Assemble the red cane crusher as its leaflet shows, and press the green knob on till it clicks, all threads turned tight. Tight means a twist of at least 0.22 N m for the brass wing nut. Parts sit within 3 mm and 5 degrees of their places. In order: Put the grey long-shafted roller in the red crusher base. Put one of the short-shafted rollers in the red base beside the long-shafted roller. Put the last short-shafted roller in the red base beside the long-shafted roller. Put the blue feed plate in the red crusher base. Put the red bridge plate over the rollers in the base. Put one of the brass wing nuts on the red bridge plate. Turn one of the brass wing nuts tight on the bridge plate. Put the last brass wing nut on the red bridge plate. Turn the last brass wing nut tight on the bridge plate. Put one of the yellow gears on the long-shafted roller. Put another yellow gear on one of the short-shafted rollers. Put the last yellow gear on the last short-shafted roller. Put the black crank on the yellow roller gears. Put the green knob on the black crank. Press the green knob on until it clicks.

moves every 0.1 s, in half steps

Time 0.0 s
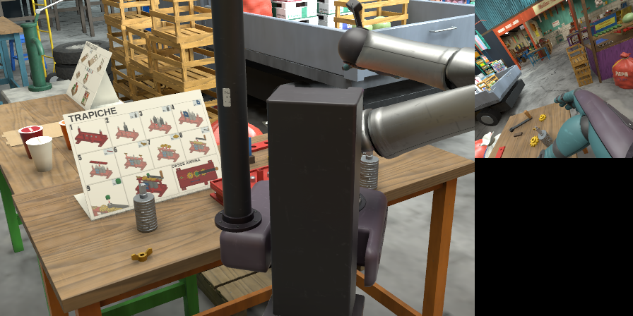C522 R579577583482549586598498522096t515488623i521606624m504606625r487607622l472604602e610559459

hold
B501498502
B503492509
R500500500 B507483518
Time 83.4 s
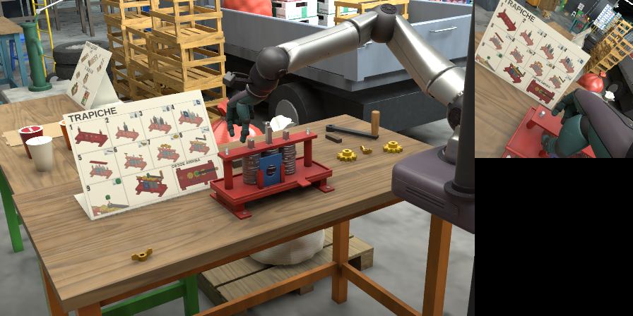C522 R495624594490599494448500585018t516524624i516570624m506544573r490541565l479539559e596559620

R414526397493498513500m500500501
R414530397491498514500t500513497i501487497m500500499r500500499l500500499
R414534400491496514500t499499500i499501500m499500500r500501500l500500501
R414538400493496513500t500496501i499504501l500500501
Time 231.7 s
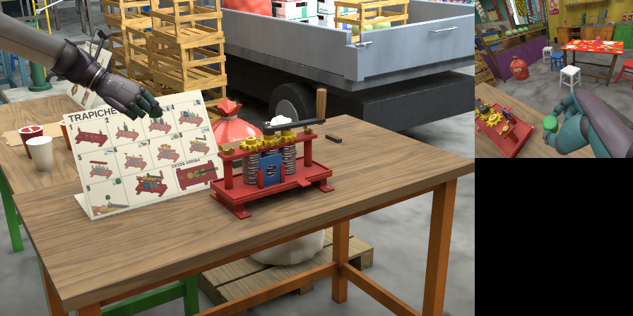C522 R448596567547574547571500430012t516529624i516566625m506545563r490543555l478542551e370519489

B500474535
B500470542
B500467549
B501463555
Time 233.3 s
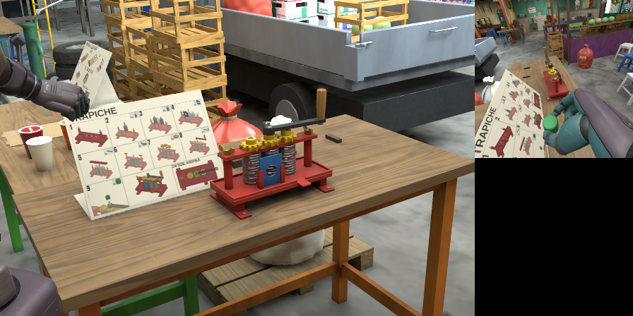C522 R399596572498574567600500503012t516529624i516566625m506545563r490543555l478542551e400519462

B503439588
B503440587
B503441585
B503443582
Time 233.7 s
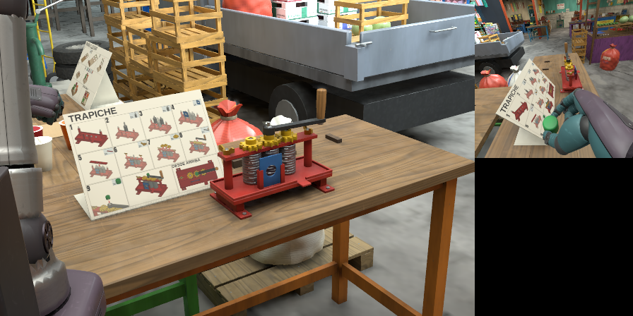C522 R384596566482574564596500527012t516528624i515566625m506545563r490543555l478542551e413519460

B503445579
B502448575
B502450571
B502453567
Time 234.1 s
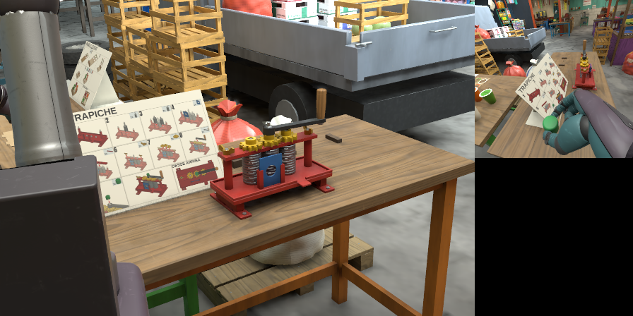C522 R373596558468574559588500547012t516528624i515566625m506545563r490543555l478542551e424519461

B502457563
Rt500519494 B501461557
B500465551
B500469544
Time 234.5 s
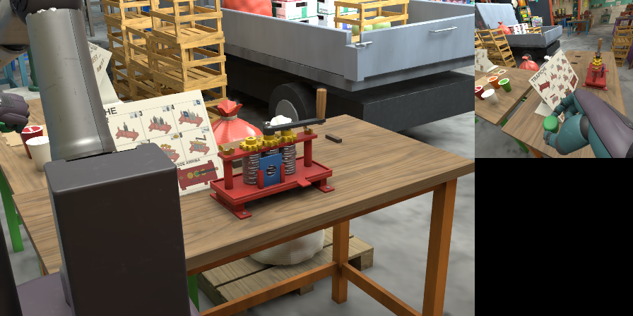C522 R367596550459574553579500561012t515529624i515566625m506545563r490543555l478542551e433519463

B500474538
B500478532
B500483525
B500488518
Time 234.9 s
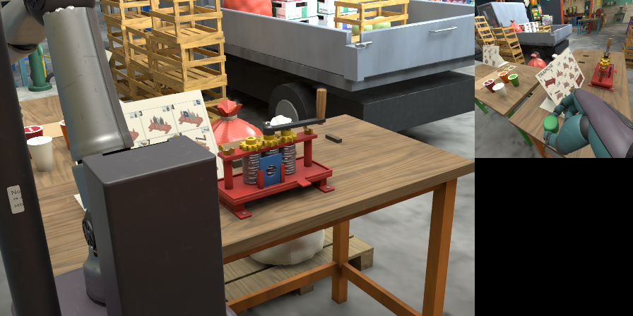C522 R363596546455574549574500567012t515529624i515566625m506545563r490543555l478542551e437519464

B500493510
B500496504
B499494500
B498488500
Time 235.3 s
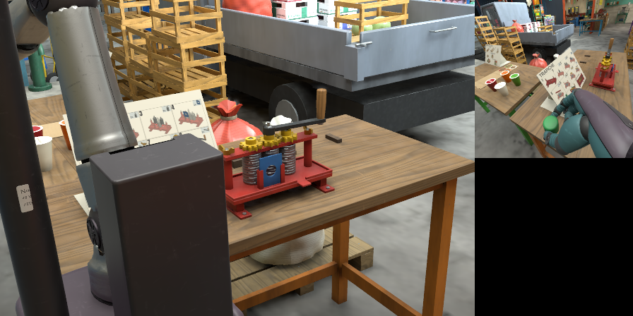C522 R363596546454574549573500568012t515529624i515566625m506545563r490543555l478542551e439519465

B497479500
B497470500
B496461500
B495454500
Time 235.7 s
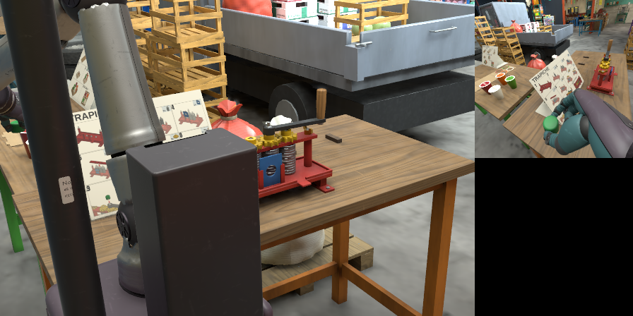C522 R376596551454574549573500568012t515529624i515566625m506545563r490543555l478542551e449519470

B494448500
B494443500
B493438501
B493434501
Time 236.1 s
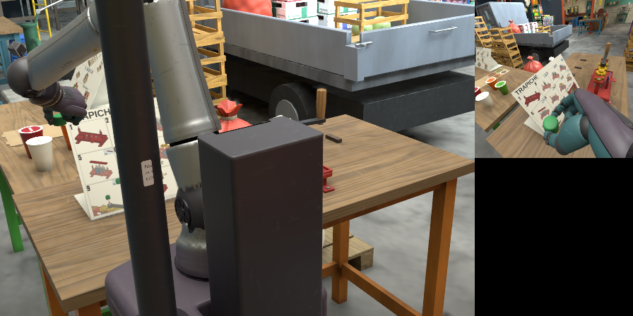C522 R398596561454574549573500568012t515529624i515566625m506545563r490543555l478542551e471519479

B492430500
B492428500
B492426500
B492426500
